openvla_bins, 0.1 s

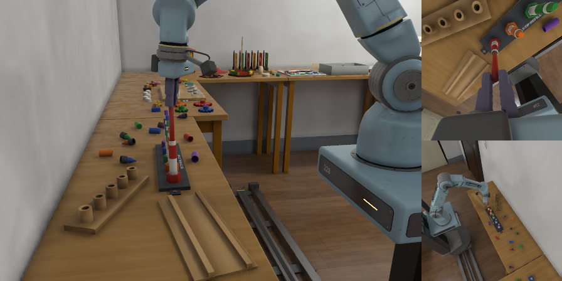R -88 -87 793, -9 94 33, 34 -28 90, 10. Base. Camera 361, 0 -95 -30

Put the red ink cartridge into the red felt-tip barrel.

128 130 128 128 128 128 0 128 128 128
